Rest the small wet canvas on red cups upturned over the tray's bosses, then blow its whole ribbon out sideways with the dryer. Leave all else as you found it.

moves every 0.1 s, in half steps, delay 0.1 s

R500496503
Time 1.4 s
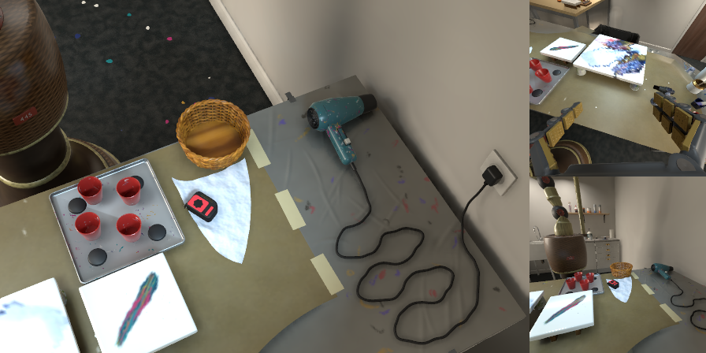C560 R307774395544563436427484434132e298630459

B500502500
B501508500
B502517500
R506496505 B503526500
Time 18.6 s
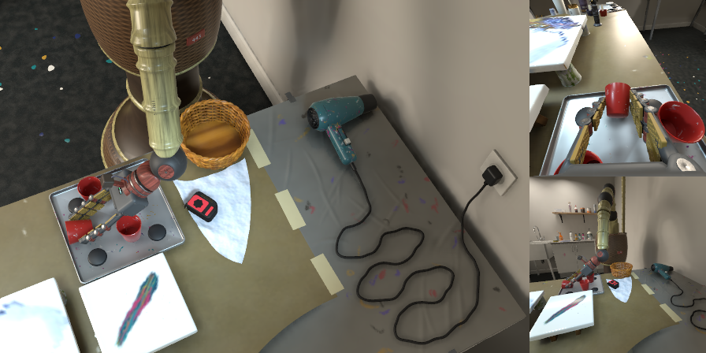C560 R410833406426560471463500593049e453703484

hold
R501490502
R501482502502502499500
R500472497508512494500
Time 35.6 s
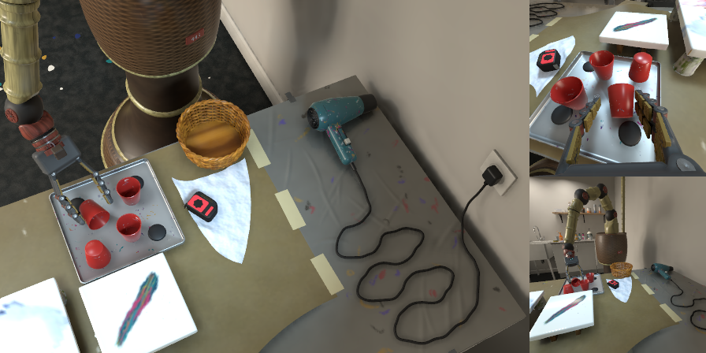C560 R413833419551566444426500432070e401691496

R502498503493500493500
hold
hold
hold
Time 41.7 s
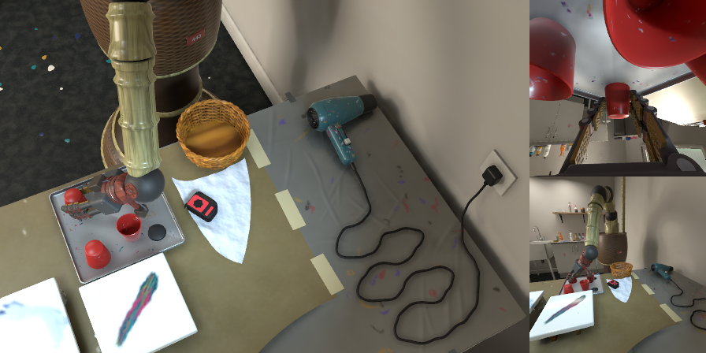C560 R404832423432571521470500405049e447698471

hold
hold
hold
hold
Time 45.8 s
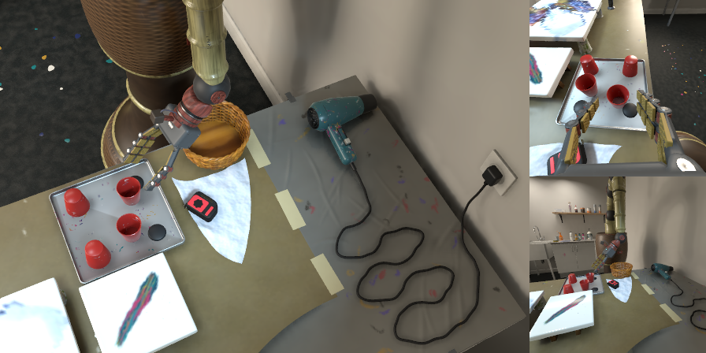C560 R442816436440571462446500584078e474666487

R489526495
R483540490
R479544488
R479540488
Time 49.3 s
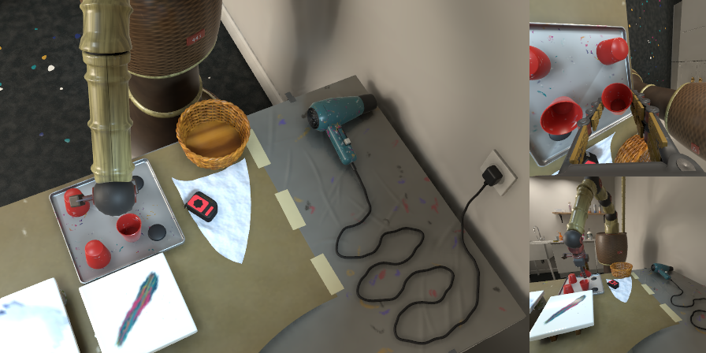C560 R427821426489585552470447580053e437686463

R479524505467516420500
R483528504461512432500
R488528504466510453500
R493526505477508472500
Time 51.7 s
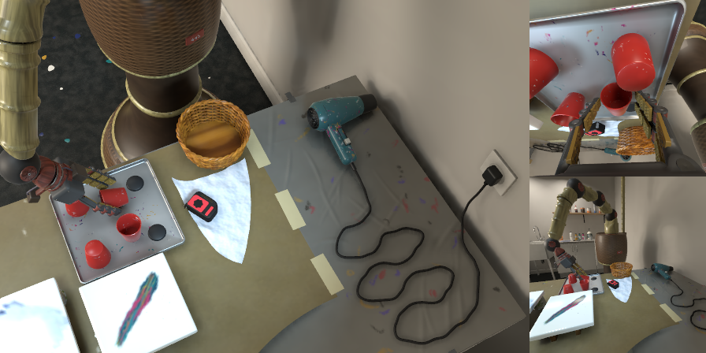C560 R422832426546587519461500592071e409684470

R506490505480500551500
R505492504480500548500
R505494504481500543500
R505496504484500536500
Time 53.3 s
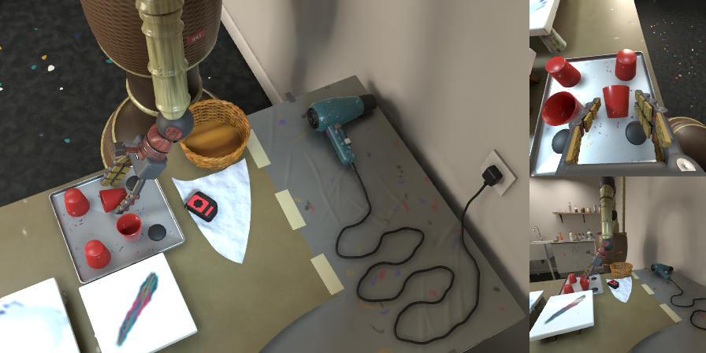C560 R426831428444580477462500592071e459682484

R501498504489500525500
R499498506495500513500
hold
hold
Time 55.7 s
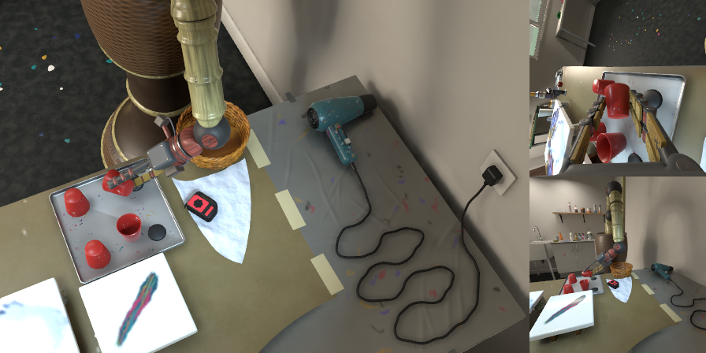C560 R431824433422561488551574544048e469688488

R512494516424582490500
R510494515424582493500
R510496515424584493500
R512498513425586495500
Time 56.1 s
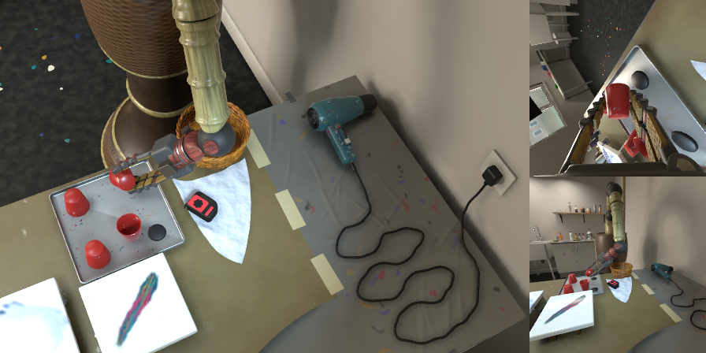C560 R434823436422563501558572463048e469691490

R510500515427586498500
R509502513428586502500
R511504512429586504500
R509508513437578505500
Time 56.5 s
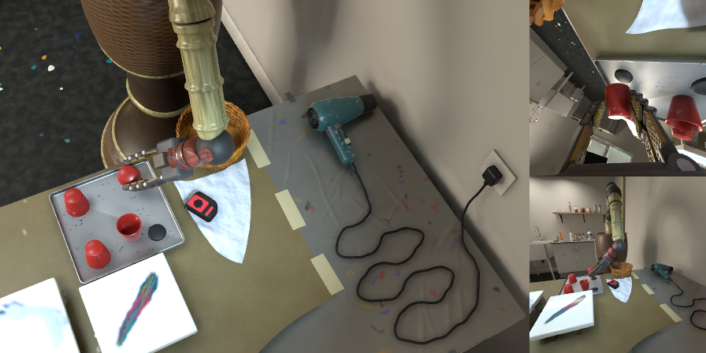C560 R436824438427567514513533407048e467693490

R508512511449566504500
R505512507466544504500
R501510504482522503500
R501506504493508500500
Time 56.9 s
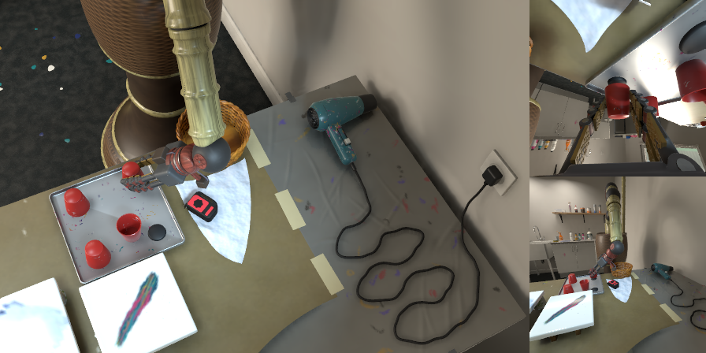C560 R438827440431570521473503404048e466697489

hold
hold
R500500503
R500504503
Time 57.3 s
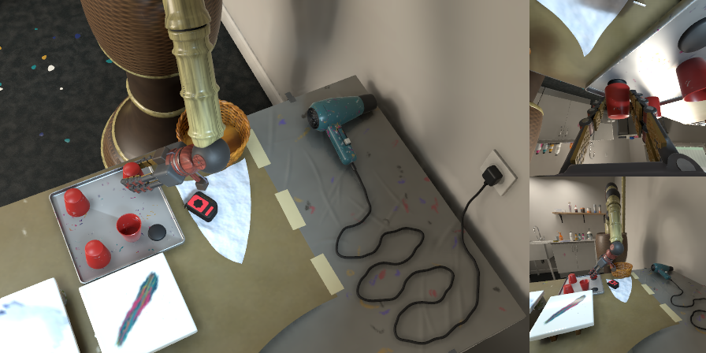C560 R438828440432570521470500405048e466698489

R500510503
R500512500
R500510503
R501504502
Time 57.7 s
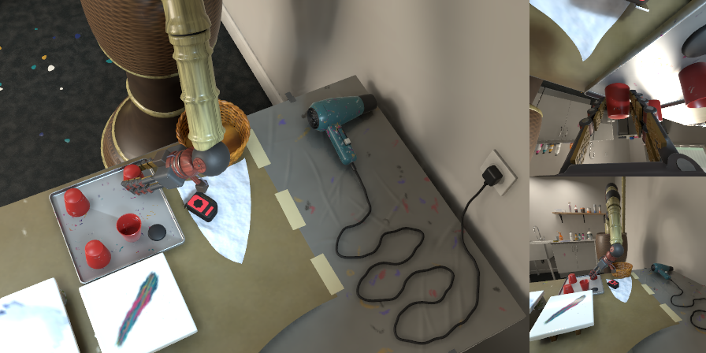C560 R438831440432570522470500405048e466700488

R500500503
R500498503
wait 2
R501496502500500500530
hold
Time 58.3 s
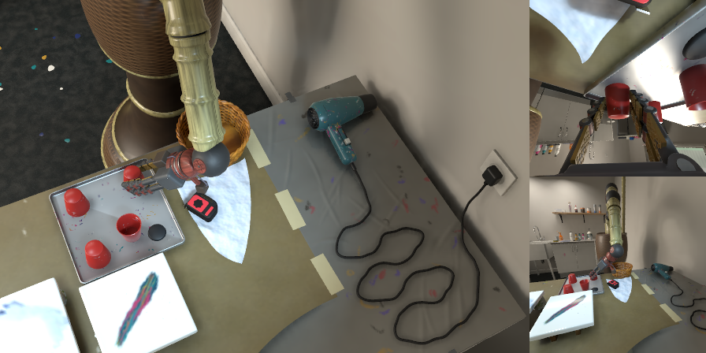C560 R438832440432570521470500405048e466701488

hold
hold
hold
hold
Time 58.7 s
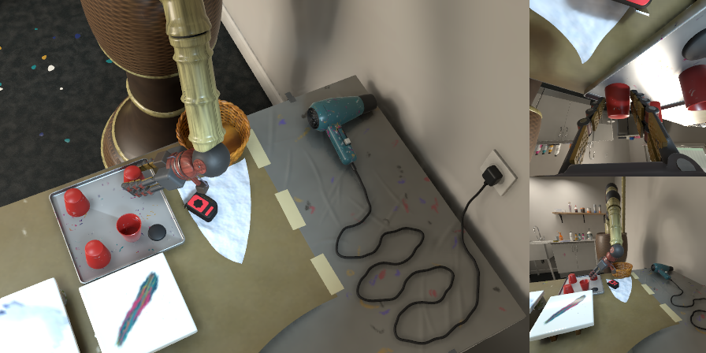C560 R438832440432570521470500405056e466701488

hold
hold
hold
hold
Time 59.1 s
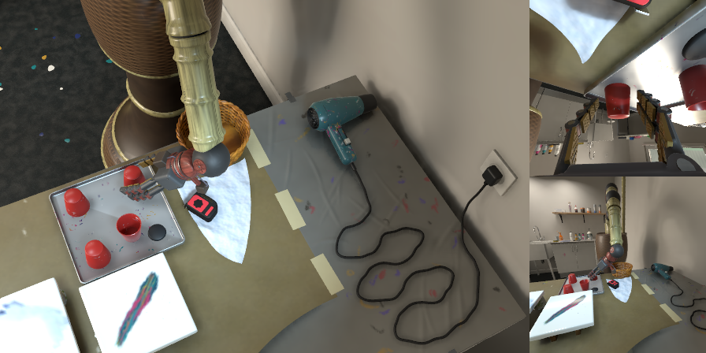C560 R438832440432570521470500405078e466701488

R501492502
R506482501
R512466499500498500500
R518450497503494500500
R519444496511480502500e516478518
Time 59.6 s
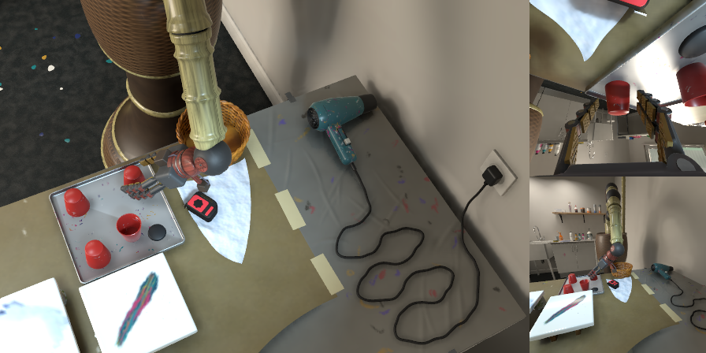C560 R439828439432570521470500404078e466698489

R515450497522456504500e519482526
R509458499536432506500
R505466494547414511500
R502476489555406515500
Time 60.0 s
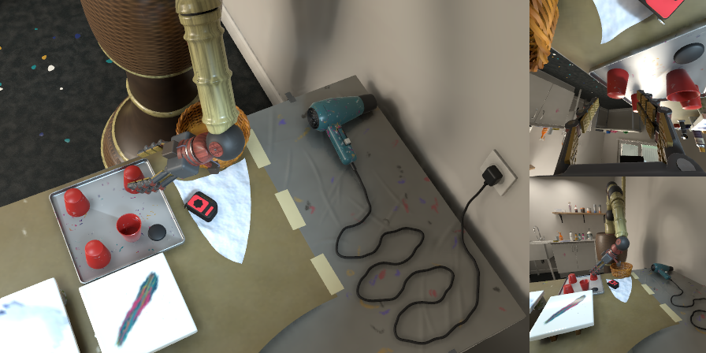C560 R442818438426566510501516401078e470691495

R501478484559404517500
R500478480560406521500
R498480477560408526500
R497484472561410530500
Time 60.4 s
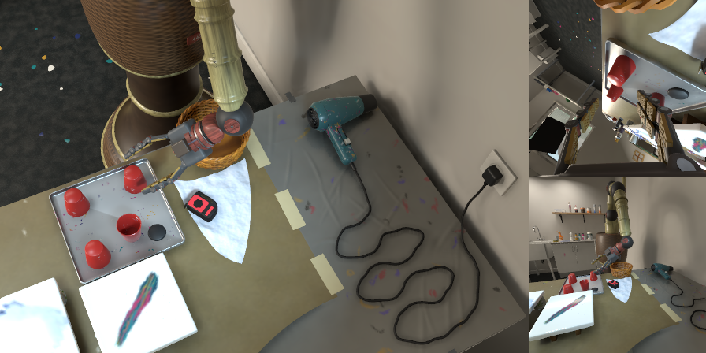C560 R442814434422559481557557440078e473685500

R499486471562410535500
R498488470561412537500
R497490468558412540500
R495494472557412543500
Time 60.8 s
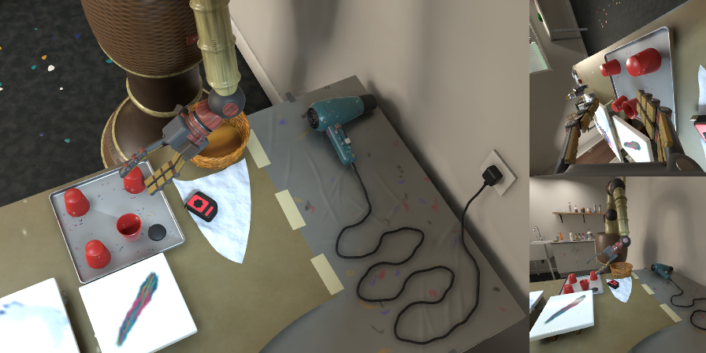C560 R442811428429556456555582516078e472679501

R493496473555412546500
R493498473554414548500
R494500475553412550500
R495502476549412551500
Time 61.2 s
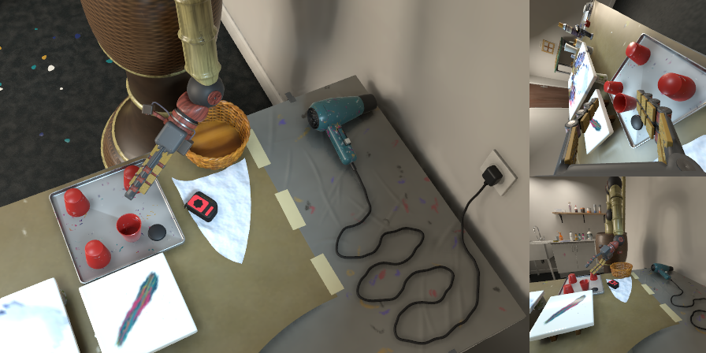C560 R441811421446558439497571570078e466674501

R494506482547412552500
R495510486543412553500
R496512491539414551500
R497512495532428541500
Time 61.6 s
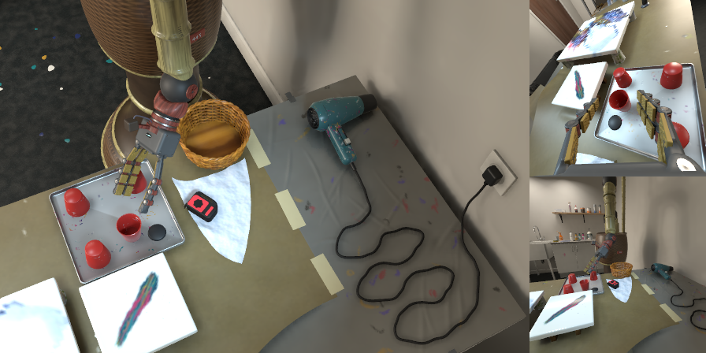C560 R440813416466565432428529564078e457670498

R499506498523448528500
R500504500512470516500
R501498502505488507500
hold
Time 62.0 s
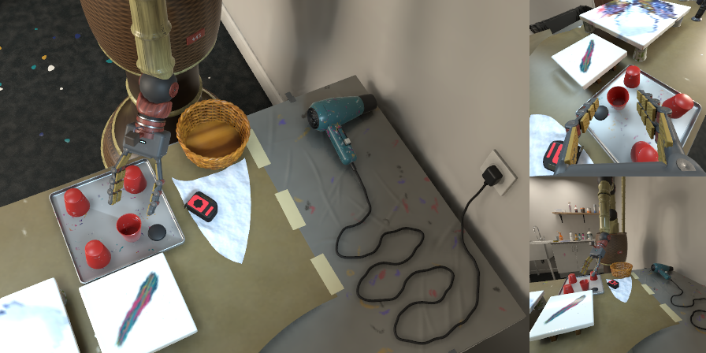C560 R440816415478571433405500531078e451668496

R500496503
hold
R498502501
R498512497
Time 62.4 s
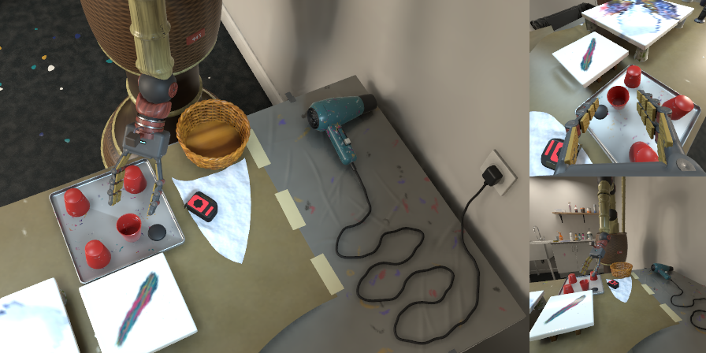C560 R440816415479571433405500530078e450668496

R497526492
R494540485497500500500
R492546481
R492542479
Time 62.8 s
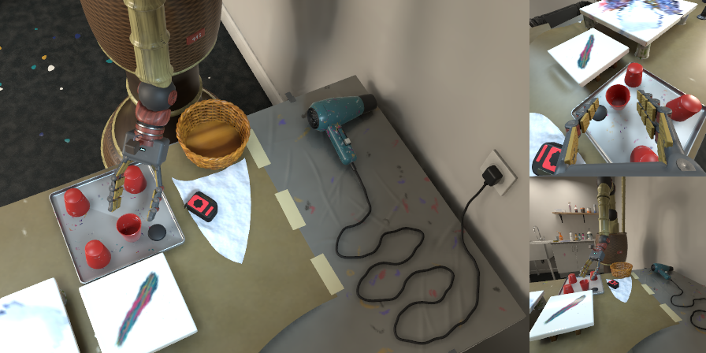C560 R439822413479571433405500530078e450674493

R494528482
R495516489
R497506495
hold
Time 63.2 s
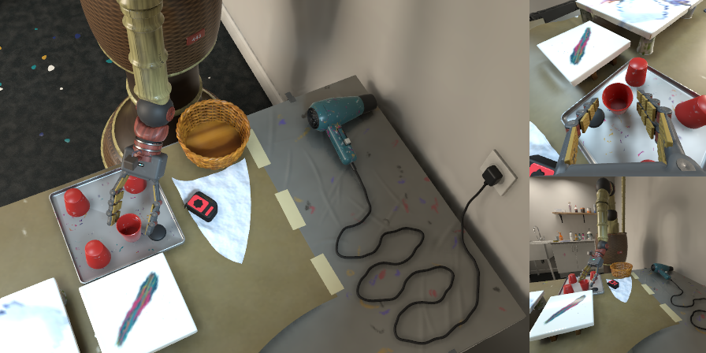C560 R438830409479571432405500530078e449682489

hold
hold
R501498502500500500471
hold
R500496503
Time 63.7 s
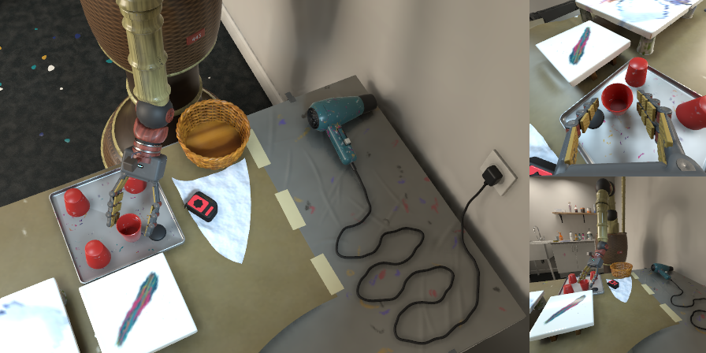C560 R437831408479570432405500530078e449683489

hold
hold
hold
hold
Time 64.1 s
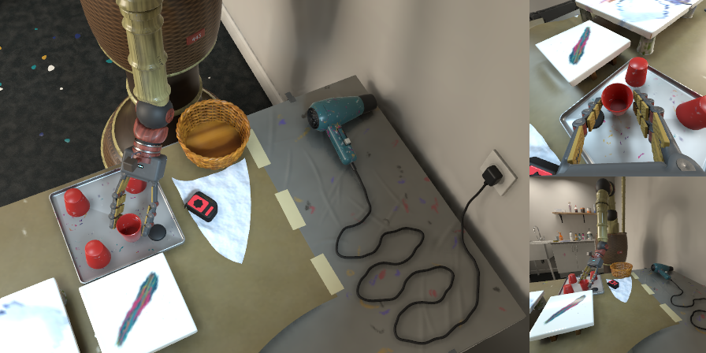C560 R437831408479570432405500530059e449683489

hold
R500492503499502498500
R500486503498506497500
R501478504490520490500
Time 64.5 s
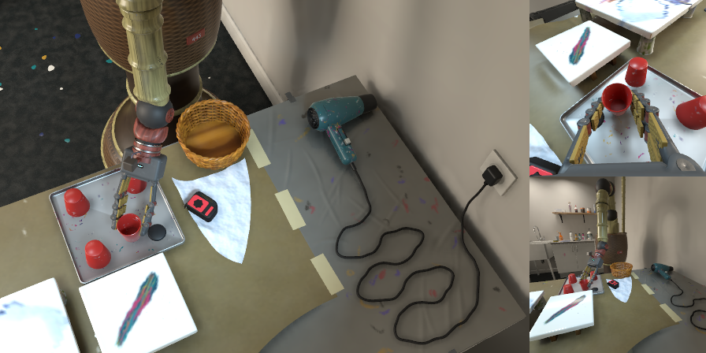C560 R437830408479570432405501531053e449682489

R502474506481540477500
R503478508471560467500
R503484508464576457500
R501490509459584453500
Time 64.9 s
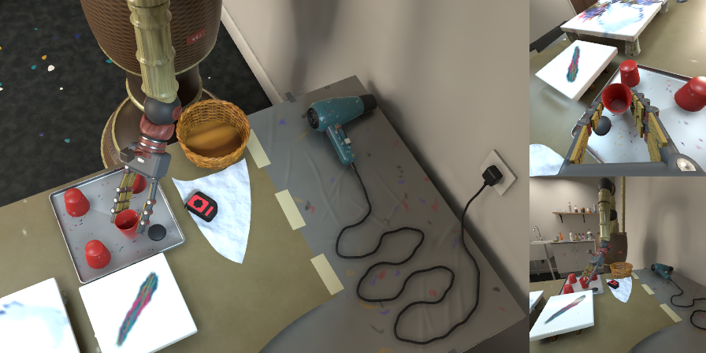C560 R438826409470565430419521554053e453682491

R503492508455584454500
R504492509452584453500
R504494509449582453500
R505494507447582454500
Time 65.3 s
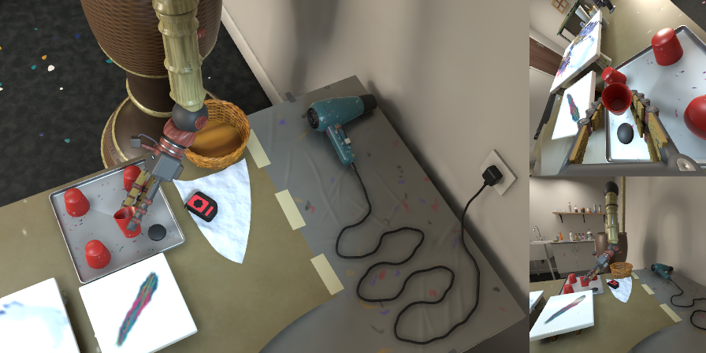C560 R438825410451558435469558575053e463688492

R505496507447582457500
R506496505445582458500
R505498507444582459500
R503498505443582462500
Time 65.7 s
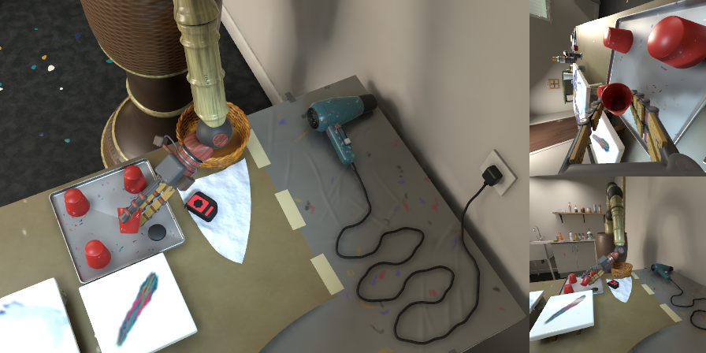C560 R439825411431553451539584537053e470695491

R501498504443582465500
R502498503444584466500
R501500502442584467500
R500500503443586472500
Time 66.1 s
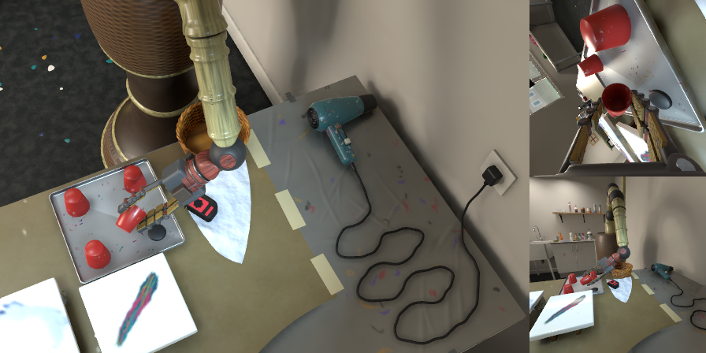C560 R440825411422557474562571467053e472701488

R498502504445588475500
R500500500448590476500
R498502501450592479500
R496502501453592482500
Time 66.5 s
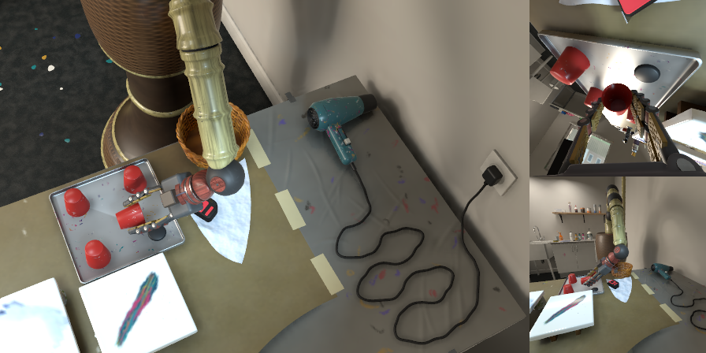C560 R440826411425566501529534411053e469706482

R496506501458590486500
R498508501467578489500
R498514504479558491500
R498516504487534495500
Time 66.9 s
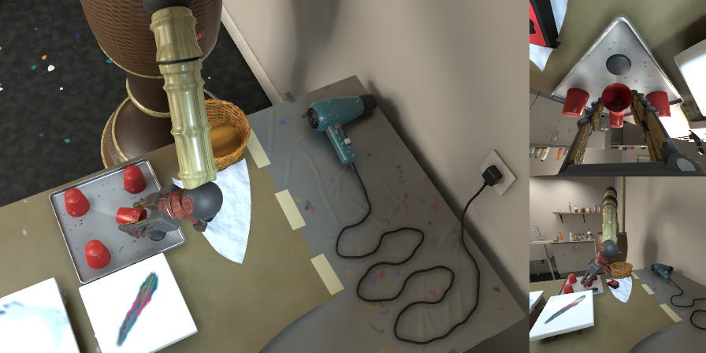C560 R440829411441577524468505405053e462711477

R500512503493514497500
R500504503
R500498503
hold
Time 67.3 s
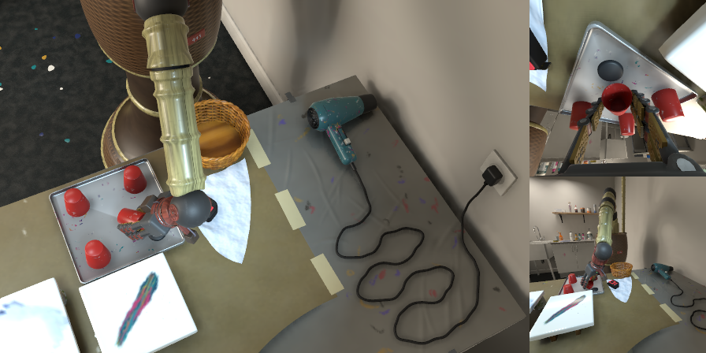C560 R439832411447580528453500412053e460714475

hold
R500496503500500500518
hold
hold
hold
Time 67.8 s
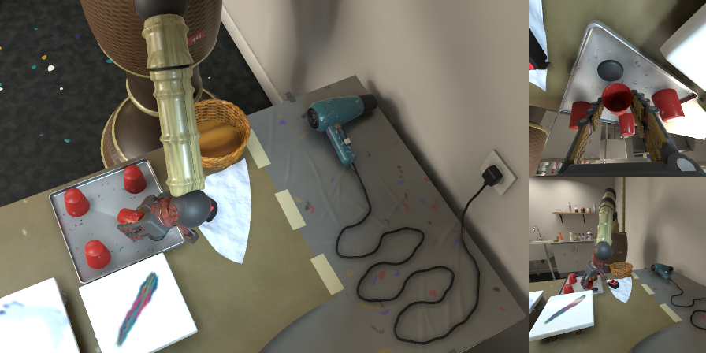C560 R439832411447580528453500412053e460714475

hold
hold
hold
hold
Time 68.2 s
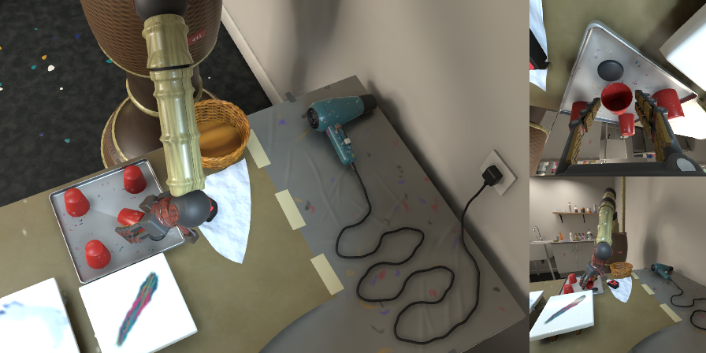C560 R439832411447580528453500412071e460714475

hold
R500494503495500493500
R500494503491498484500
R498490504485498472500
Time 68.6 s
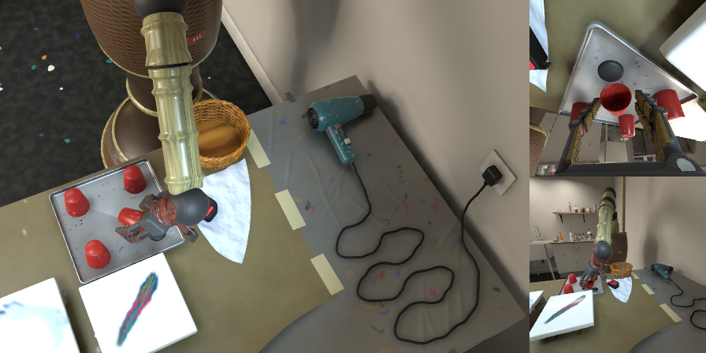C560 R439832411450583526453500411071e459712476

R496490505479500461500
R493488505476500453500
R495490506477500450500e440450543
R496494505476500449500
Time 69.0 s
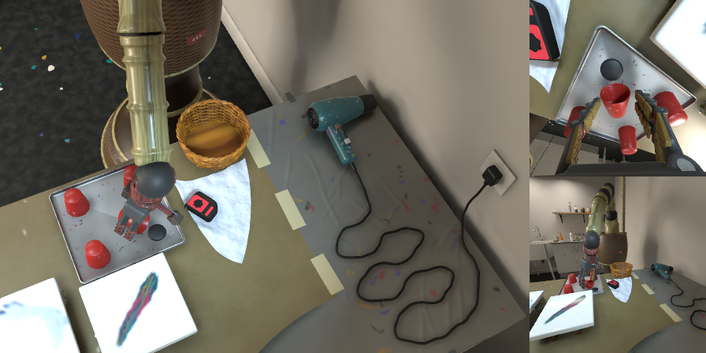C560 R439831412477596512454500411071e450698483

R496496505474500450500
R495496506474500450500
R495496506475500451500
R493500505477500450500
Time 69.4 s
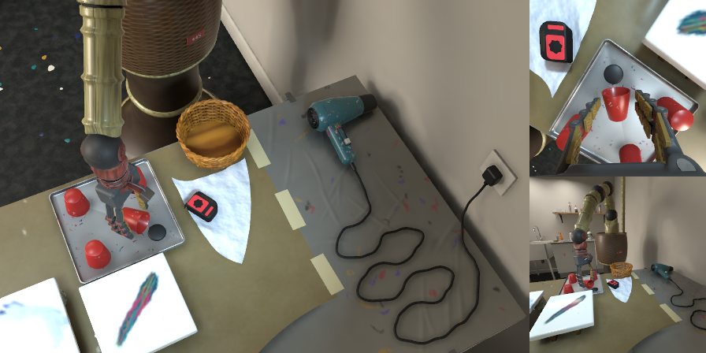C560 R438831412513599493454500411071e437690492

R496502505477500450500
R496502505474500450500e441542517
R496502505474500450500e438544503
R496504505474500450500
